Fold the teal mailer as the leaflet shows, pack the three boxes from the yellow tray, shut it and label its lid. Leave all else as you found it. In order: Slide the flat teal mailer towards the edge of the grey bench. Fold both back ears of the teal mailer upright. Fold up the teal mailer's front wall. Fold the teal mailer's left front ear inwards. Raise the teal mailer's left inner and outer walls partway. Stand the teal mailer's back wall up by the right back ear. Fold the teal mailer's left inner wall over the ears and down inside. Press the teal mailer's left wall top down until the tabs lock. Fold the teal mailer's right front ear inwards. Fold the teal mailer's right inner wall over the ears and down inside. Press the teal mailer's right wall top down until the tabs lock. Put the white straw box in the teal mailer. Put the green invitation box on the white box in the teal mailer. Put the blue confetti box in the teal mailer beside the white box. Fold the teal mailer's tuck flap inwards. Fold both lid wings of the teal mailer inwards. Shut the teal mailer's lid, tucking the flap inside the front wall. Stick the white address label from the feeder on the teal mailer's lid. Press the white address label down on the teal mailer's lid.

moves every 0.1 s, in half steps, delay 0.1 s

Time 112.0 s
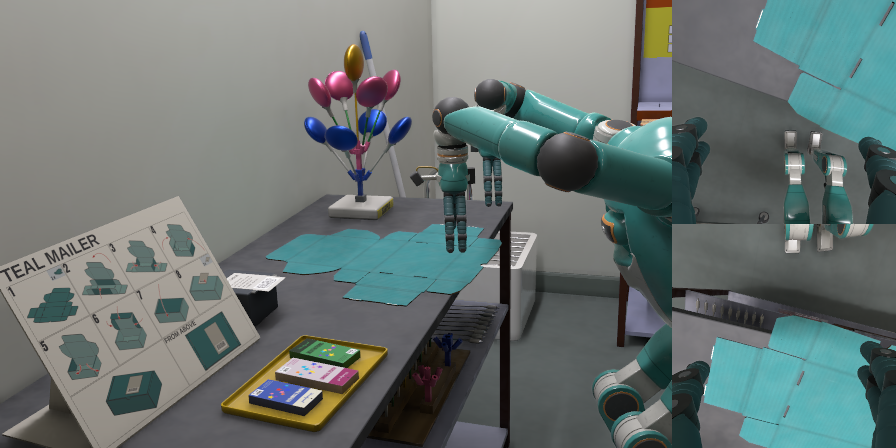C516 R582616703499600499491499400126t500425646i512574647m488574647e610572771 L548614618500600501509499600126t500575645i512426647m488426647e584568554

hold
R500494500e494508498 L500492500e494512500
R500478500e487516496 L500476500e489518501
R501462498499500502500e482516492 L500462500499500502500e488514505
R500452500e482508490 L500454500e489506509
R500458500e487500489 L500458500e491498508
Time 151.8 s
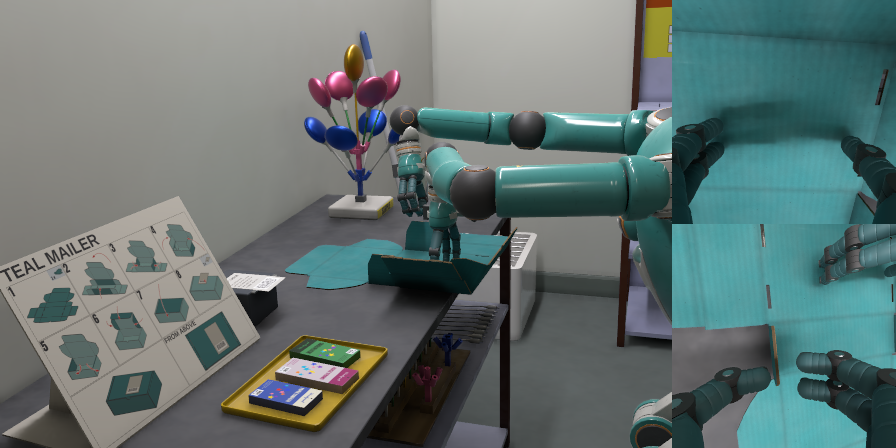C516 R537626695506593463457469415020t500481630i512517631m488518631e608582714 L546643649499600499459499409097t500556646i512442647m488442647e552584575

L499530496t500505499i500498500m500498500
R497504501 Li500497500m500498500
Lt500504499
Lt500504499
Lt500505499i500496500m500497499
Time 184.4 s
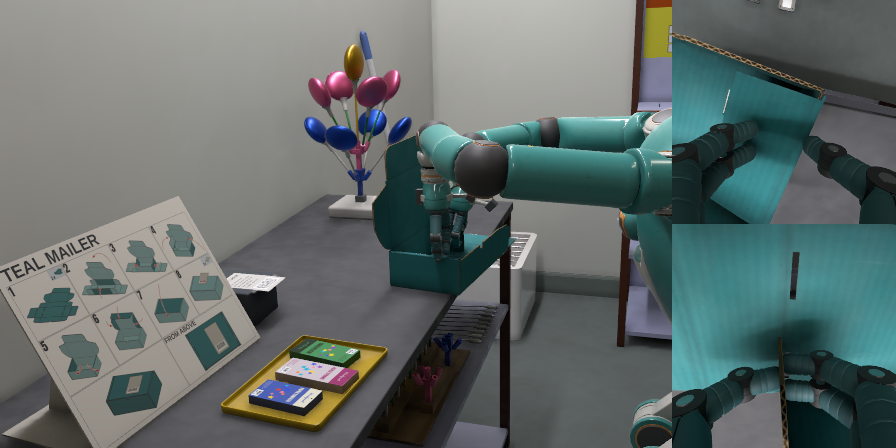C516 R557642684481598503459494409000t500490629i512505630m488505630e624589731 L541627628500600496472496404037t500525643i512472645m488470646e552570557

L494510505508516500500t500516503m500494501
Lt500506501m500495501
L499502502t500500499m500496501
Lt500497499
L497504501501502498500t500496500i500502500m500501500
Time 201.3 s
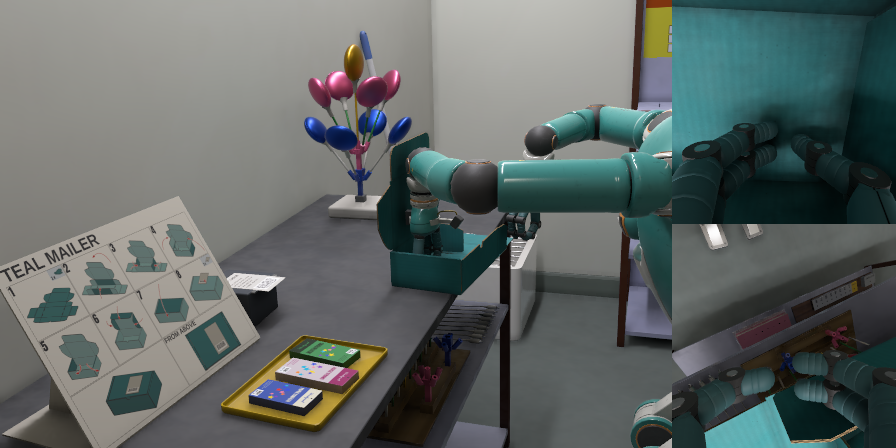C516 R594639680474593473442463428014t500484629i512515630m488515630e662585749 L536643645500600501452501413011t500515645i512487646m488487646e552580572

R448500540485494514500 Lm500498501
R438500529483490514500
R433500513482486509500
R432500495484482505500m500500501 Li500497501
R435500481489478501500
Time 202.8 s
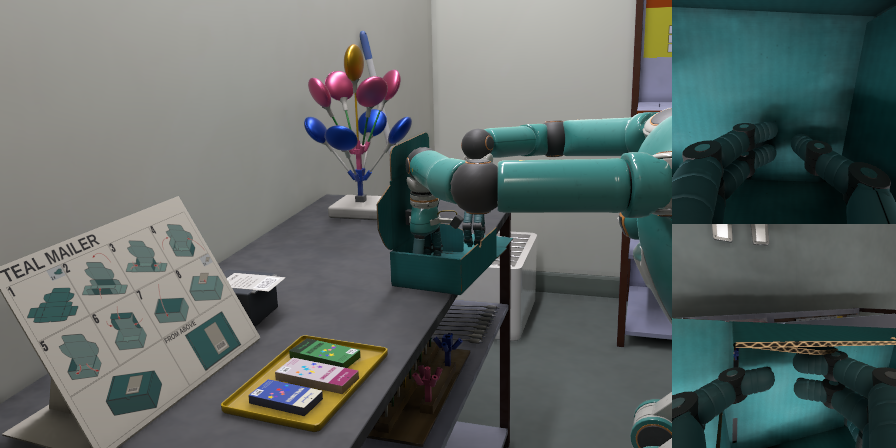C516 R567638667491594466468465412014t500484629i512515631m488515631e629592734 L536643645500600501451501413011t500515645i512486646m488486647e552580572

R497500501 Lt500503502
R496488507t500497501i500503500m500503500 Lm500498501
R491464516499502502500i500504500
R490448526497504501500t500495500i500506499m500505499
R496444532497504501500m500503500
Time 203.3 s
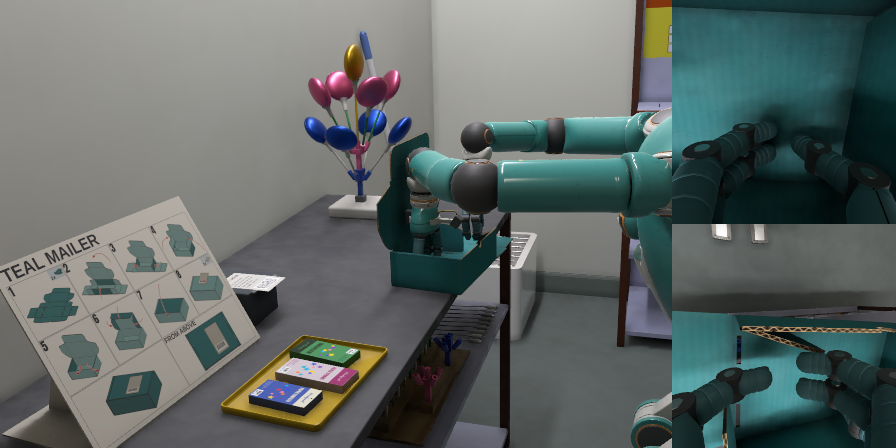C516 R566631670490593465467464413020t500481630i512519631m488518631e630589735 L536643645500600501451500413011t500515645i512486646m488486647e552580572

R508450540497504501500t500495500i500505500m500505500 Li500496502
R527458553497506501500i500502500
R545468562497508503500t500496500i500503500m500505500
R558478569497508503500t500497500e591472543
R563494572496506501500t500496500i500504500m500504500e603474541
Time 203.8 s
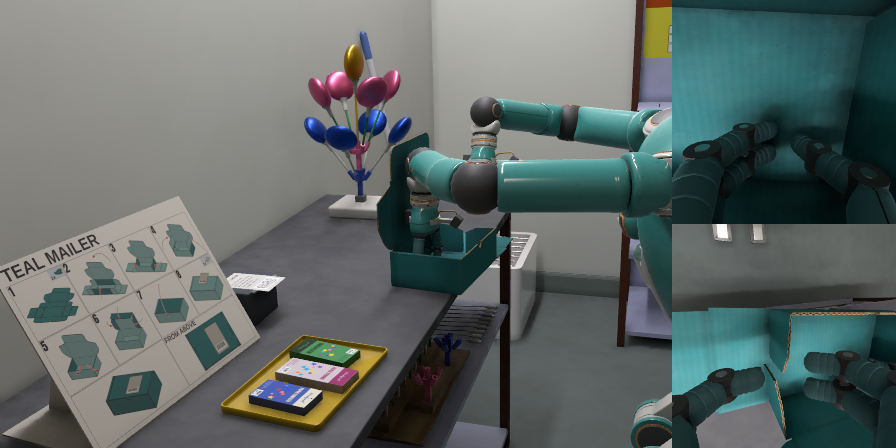C516 R575620685485592464463461416031t500475629i512524630m488524631e646582744 L536643645500600501451501413011t500515645i512486647m488486647e552580572

R561512574496506501500m500503500e604476531
R549536572495508503500t500494500i500505500m500505500e598488522 Lt500504502
R532560565497508503500e577496514
R521582555497506501500t500497500e555506507 Le499506502
R511586545497504501500
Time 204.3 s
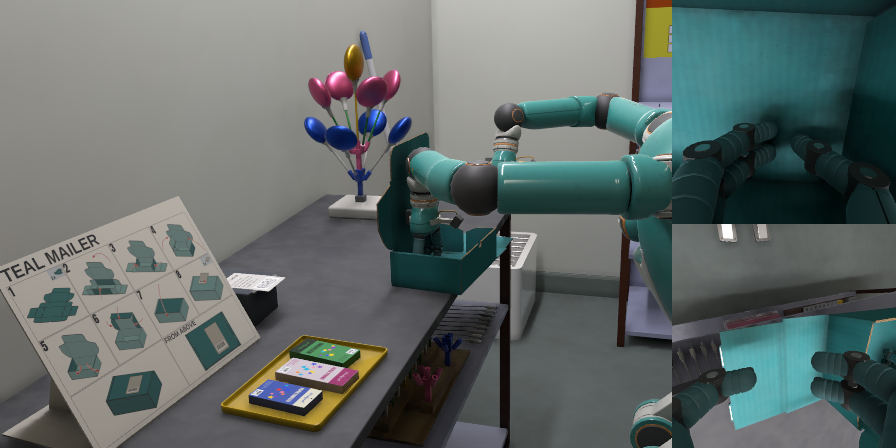C516 R587632702480590462458457420043t500469629i512529630m488529631e669580750 L536643645500600501451500413011t500515646i512486647m488486647e552580572

R505586531497504501500
R504582514
R499556504 Li500495501
R497526501
hold
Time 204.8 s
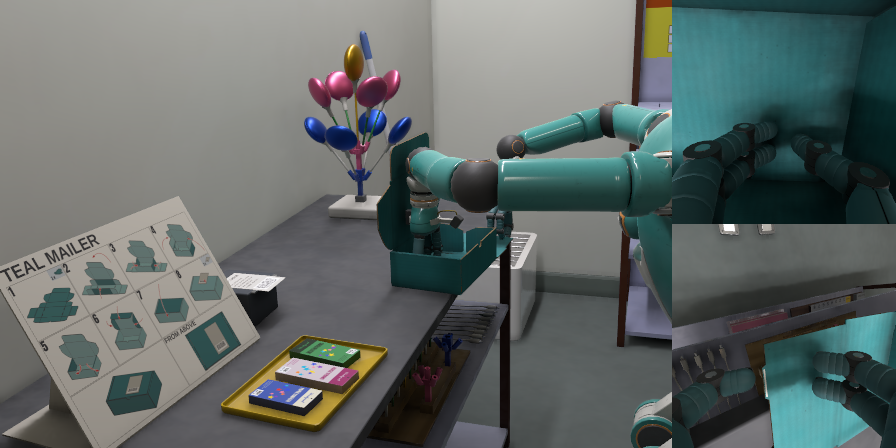C516 R588649707479590461457455421043t500469630i512530630m488529631e671585750 L536643645500600501451500413012t500515646i512485647m488486647e552580572

hold
Li500497501
R491496489
R479488466503500499500
R477470461
R483444476 Lt500505501i500498501
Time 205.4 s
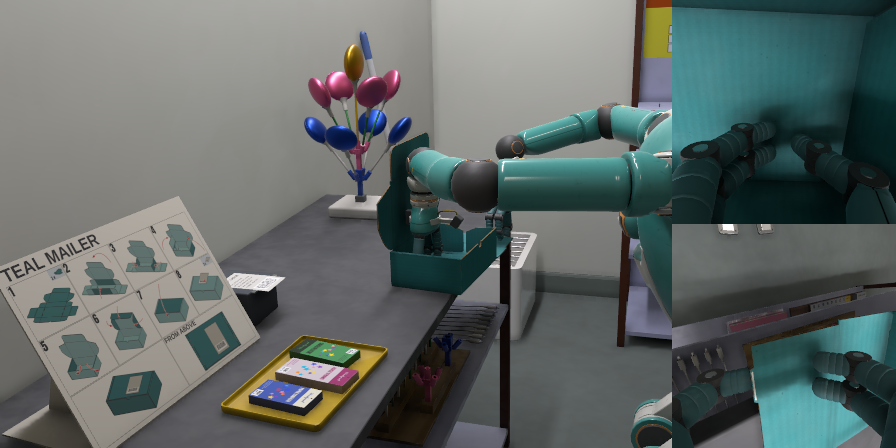C516 R586646702479590462457457421044t500469630i512530630m488529631e667586750 L536643645500600501451500413012t500515646i512485647m488486647e552580572

R488426484503500497500
R486422479508500494500e466472496
R479428468510500495500 L499522497t500504502
R475432461513500493500 Lt500503501i500498501m500499500
R471440453513500492500 Lt500497499i500503499m500503499
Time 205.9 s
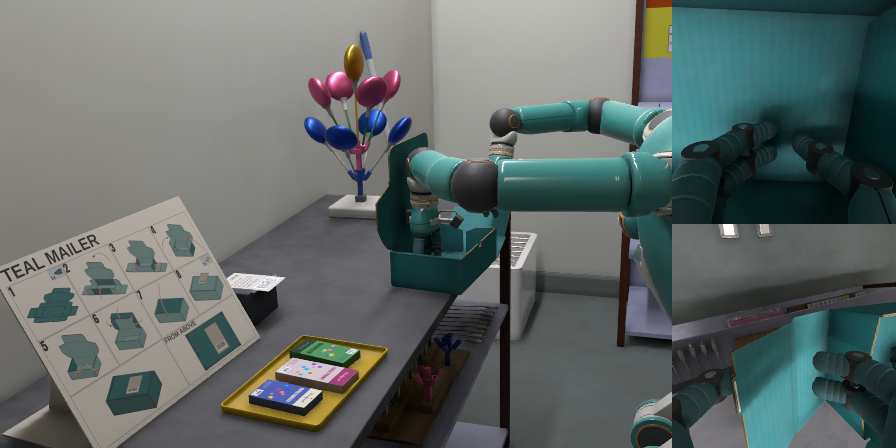C516 R582627695482593468455463418044t500469630i512530630m488529631e656581748 L537643646500600501451501413012t500516645i512486646m488487646e552580572

R466446447513500493500 Lt500492497i500506498m500506498
R464456442513500493500 Lt500488496i500509497m500509497
R464466436511500493500t500501499 Lt500485494i500511496m500510496
R460474433510500495500 Lt500490496
R460484429510500495500 Lt500498499i500502500m500501500
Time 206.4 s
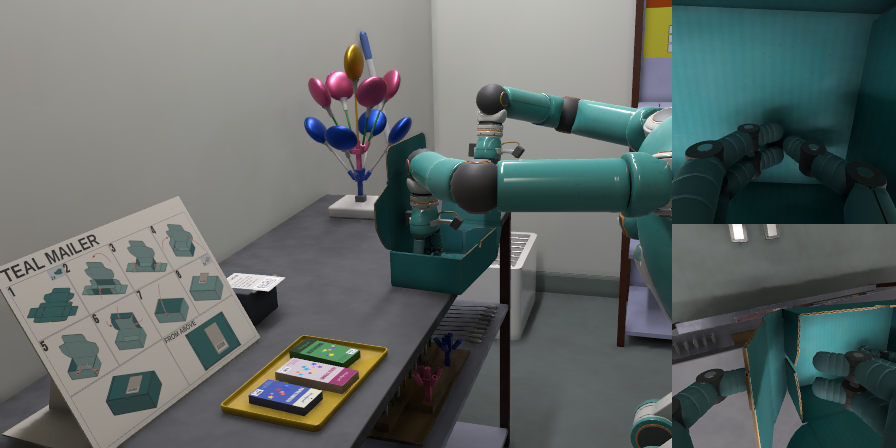C516 R573614679488597478453475415044t500469630i512530630m488529631e632578737 L537644646500600501451501413000t500504640i512495642m488496642e552580572

R463494432510500495500e429482446 Lt500502502i500497502m500497502
R467500444508500496500e442486450 Lt500505503i500495503m500495503
R478502462504500499500 Lt500506503i500494503m500494503
Lt500507504m500493504
R497500497500500500500 Lt500508504i500493504
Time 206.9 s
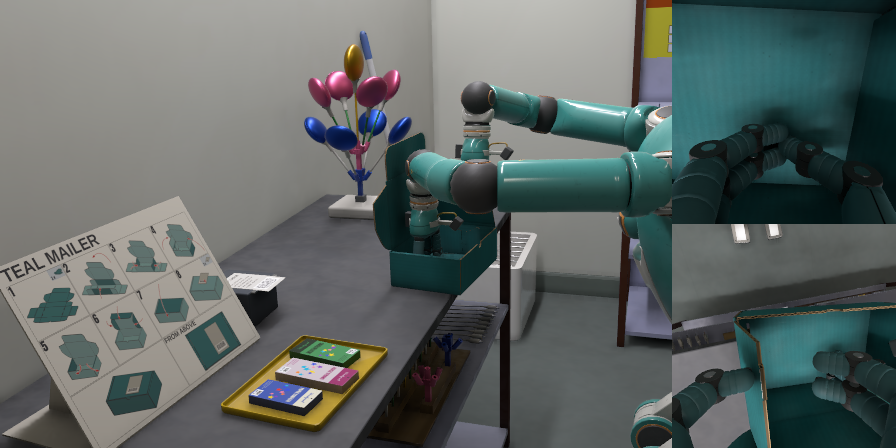C516 R566613665492599485453483414044t500468629i512530630m488529631e619576727 L536644646500600501451501413000t500505641i512495642m488495642e552580572

Lm500493504
R498502499 Lt500508504i500493503m500493503
R506500514497500501500t500502500 Li500493503m500493503
R520494542495500503500 Lt500507503m500493503
R532484565493500502500
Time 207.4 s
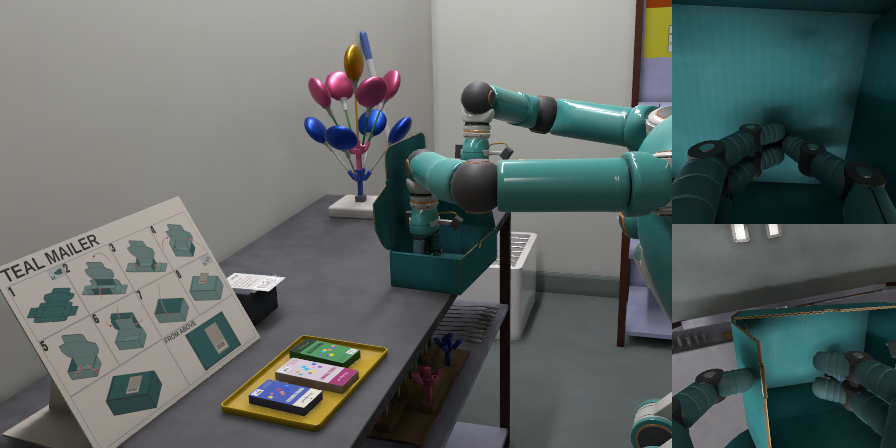C516 R567612667491598484453482414043t500469629i512530630m488529631e623576730 L536643646500600501451501413000t500508642i512492644m488492644e552580572

R540474573
R538466566501500498500
R530462551505500497500
R519470533508500496500t500499500
hold
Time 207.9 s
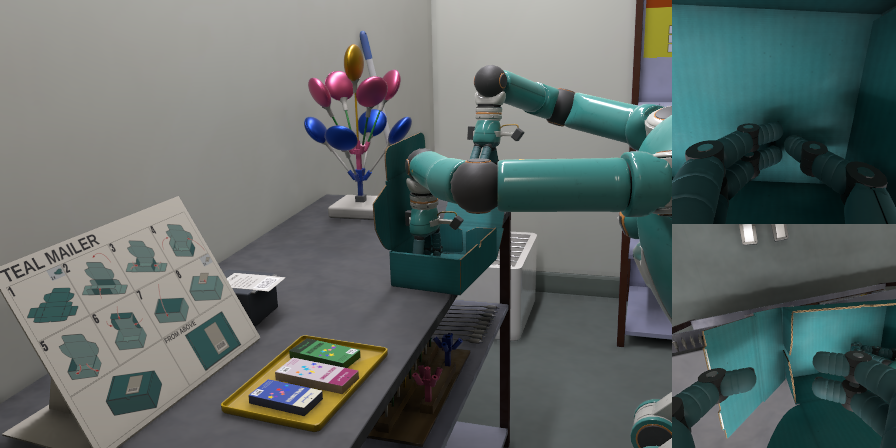C516 R577604684491598484453482414043t500470629i512530630m488529631e635572739 L536643646500600501451501413001t500509643i512491644m488491644e552580572

hold
R498502499
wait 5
Rt500498502i500502502m500502502
Rt500490509i500511510m500512509
Rt500478516i500527516m500527516
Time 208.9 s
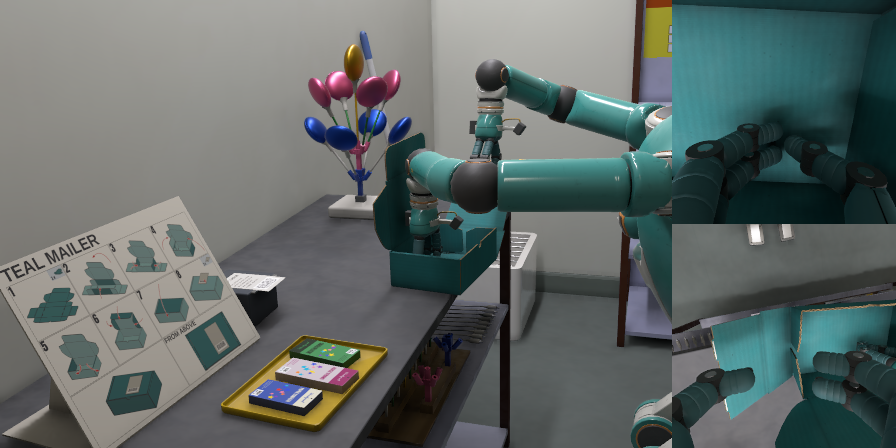C516 R577603685492599486452483414046t500468630i512531632m488531632e635571738 L536643646500600501451501413001t500509643i512491644m488491644e552580572

Rt500464514i500533514m500533514
Rt500466507i500528507m500528507
Rt500478501
Rt500490499i500510499m500510499
hold
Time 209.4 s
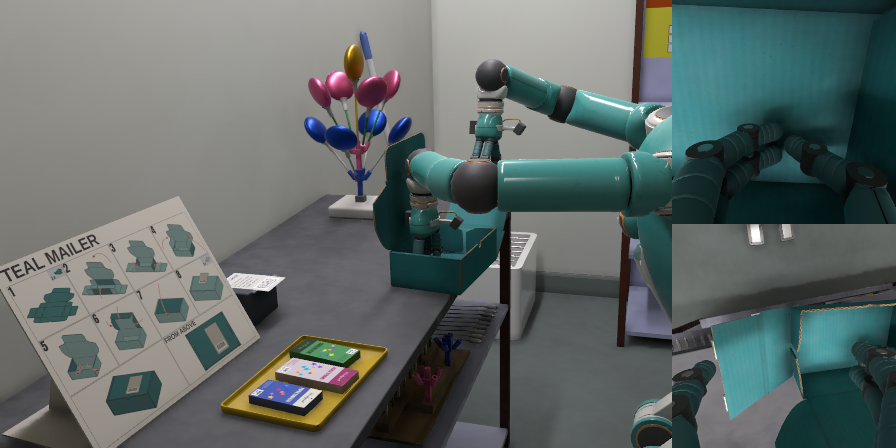C516 R577603685492599486452483414126t500426646i512569647m488569647e635571738 L536643646500600501451501413001t500509643i512491644m488491644e552580572

hold
R504504514496500501500t500503501i500498501m500498501
R507508530491502503500t500509503i500492502m500492502
R509510537491504503500t500505500i500496500m500495500
R509512537491502503500t500506502i500495502m500496502
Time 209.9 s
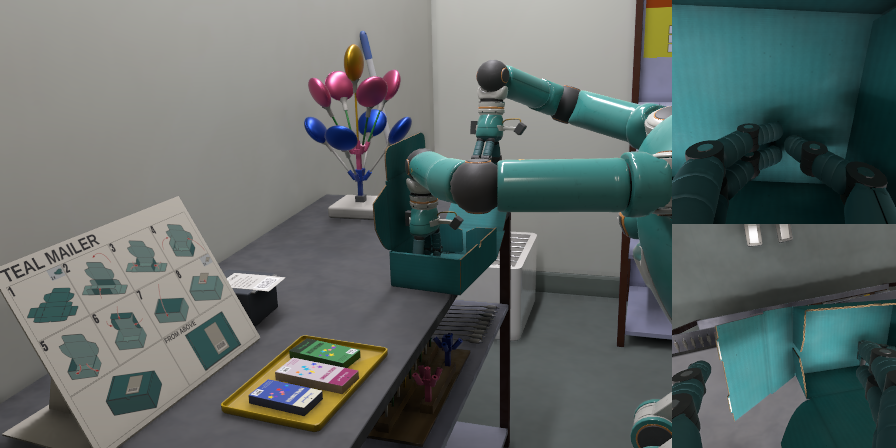C516 R579604689490598481452479415122t500430647i512569648m488569648e641573742 L536643646500600501451501413001t500509643i512491644m488491644e552580572

R508510536491502503500t500517503i500487503m500488503
R508510536491504503500t500501498i500498499m500498499e543496516
R508510536491504503500i500501498m500501498
R508510534491502503500t500495496i500504497m500504497
R508512534491502501500t500501499i500499499m500499499
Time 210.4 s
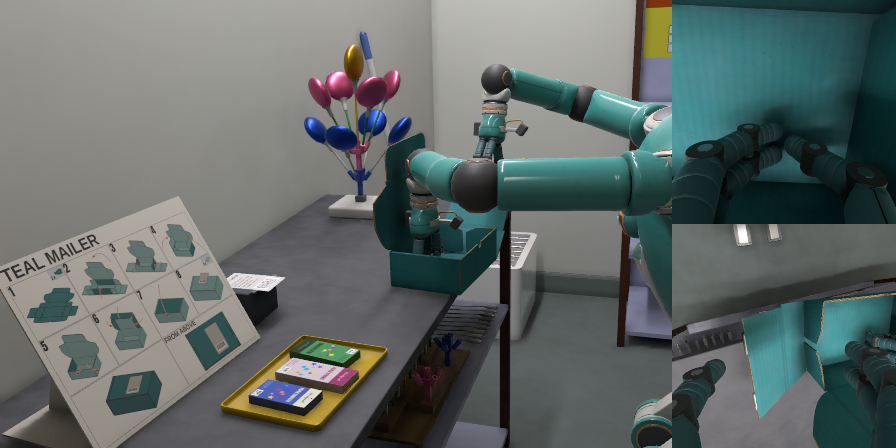C516 R581606698486595473451470418112t500435646i512564648m488565648e653573746 L536643646500600501451501413001t500509643i512491644m488491644e552580572

R509510537491504501500t500505499m500497499
R509510537491504503500t500505500i500496500m500496500
R508510534491502503500t500504500i500496500m500496500
R508512534491502503500i500496500m500496500
R508510534492504504500i500496500m500496500
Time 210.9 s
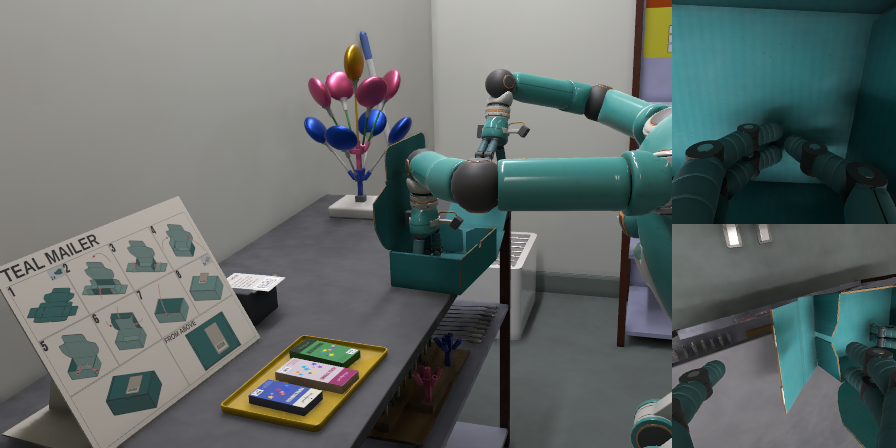C516 R584609707483592465450462423103t500440645i512560647m488560647e664574749 L536643646500600501451501413001t500509643i512491644m488491644e552580572

R507510532492504504500t500502500i500496500m500496500
R506510527491502503500t500506500i500496500m500496500
R505510525491502503500t500503500i500496500m500496500
R506510521491504503500t500506500i500496500m500496500
R505510518491504503500t500502500i500496500m500495500
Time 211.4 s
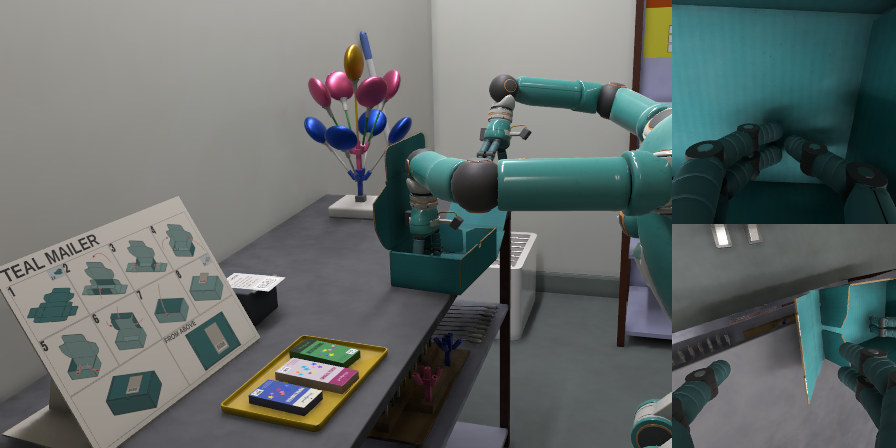C516 R586611715478588458449453428093t500445646i512554647m488555647e672573749 L536643646500600501451501413001t500509643i512491644m488491644e552580572

R503512518491504501500t500506500i500496500m500495500
R504522520491502501500t500507500i500496500m500495500
R504530520491502503500t500506500i500496500m500495500
R504536514491504503500t500506500i500495500m500495500
R501538503491504503500i500495500m500495500
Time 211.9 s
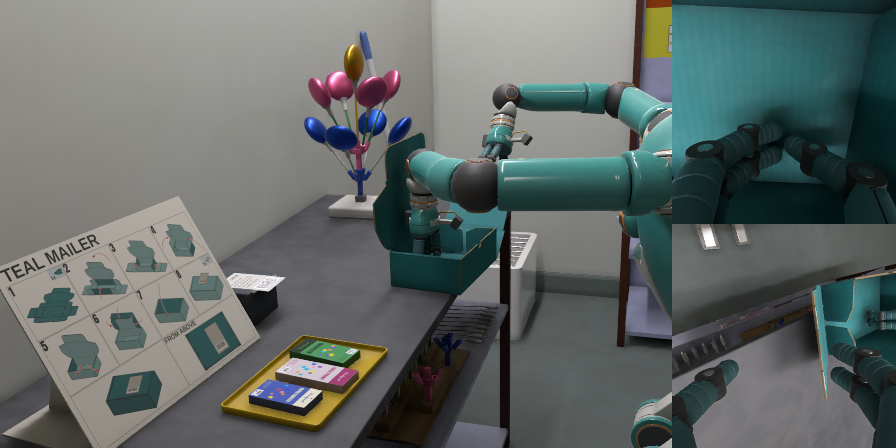C516 R588617720474584451448446434079t500453646i512549647m488548647e677573750 L536643646500600501451501413001t500509643i512491644m488491644e552580572

R498536493491502503500t500506500i500495500m500495500
R497534491492502504500t500503500i500495500m500495500
R497530491492504504500t500506500i500495500m500495500e506504500
R495528490491504501500i500495500m500495500e500504500
R488528477493502502500i500495500m500496500
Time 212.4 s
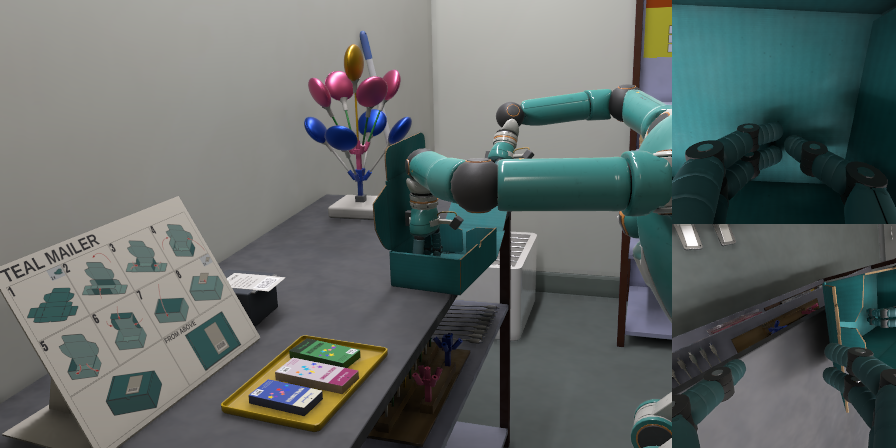C516 R587626718470578446448439440065t500459646i512542647m488541647e679575750 L536643646500600501451501413001t500509643i512491644m488491644e552580572

R483528467t500505500i500496500m500496500
R488520477t500513498i500490499m500490499
Rt500499500i500499500m500499500
Rt500496500
Ri500503500
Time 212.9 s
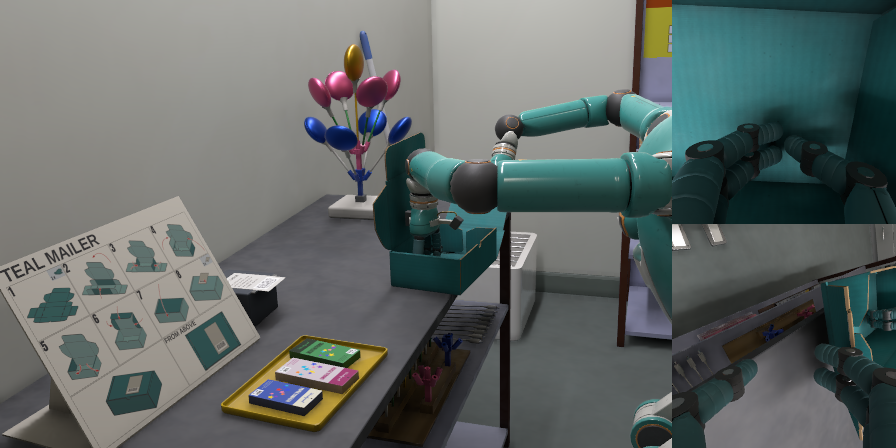C516 R585630713469577444449437442050t500467645i512534646m488534646e677578750 L536643646500600501451501413001t500509643i512491644m488491644e552580572

hold
hold
R485486483501490509500
R471472466502480520500
R466470456502482515500
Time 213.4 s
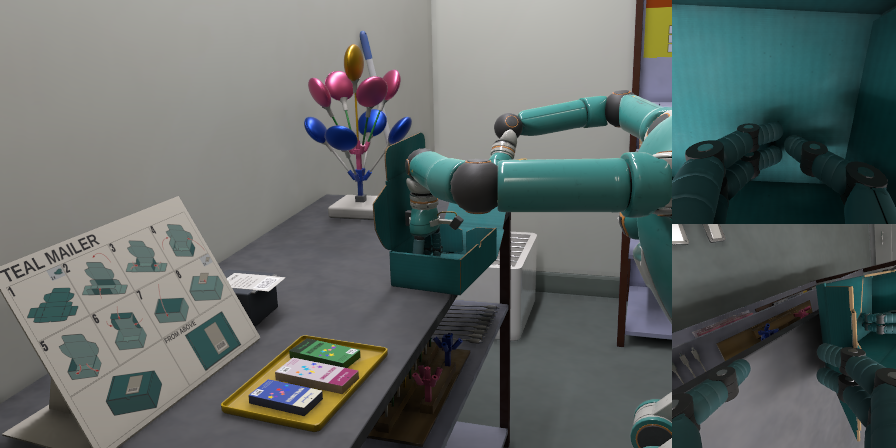C516 R582627709468575442458434438058t500462645i512537646m488537647e675579750 L536643646500600501451501413001t500509643i512491644m488491644e552580572

R467472452501490509500
R468476448
R468480448t500501500m500499500
R467486446503498499500t500505500i500497500m500497500e454506494
R467490446508500496500t500509499i500493499m500493499
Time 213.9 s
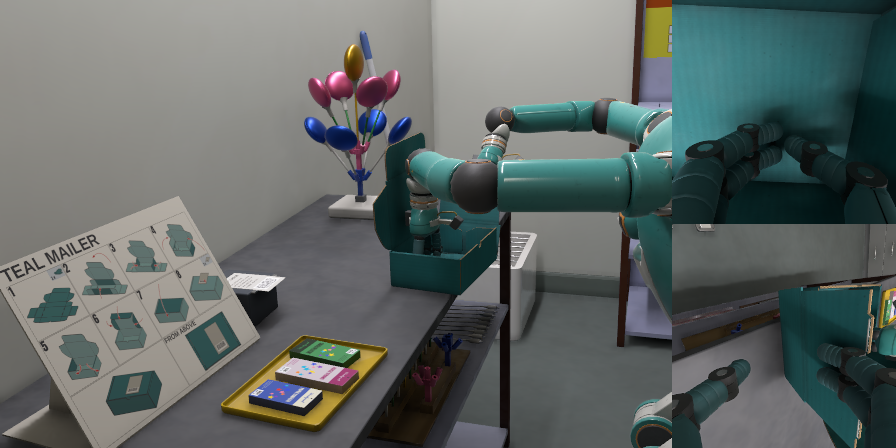C516 R574621695468575442463434435056t500463645i512536646m488536647e664583749 L536643646500600501451501413001t500509643i512491644m488491644e552580572

R467492444513500493500t500513498i500490499m500490499
R467500444515500492500t500500501i500500501m500499500
R468504448521500488500t500495501m500503501
R474512456528500484500i500506501m500506501
R477522461530500484500i500506501
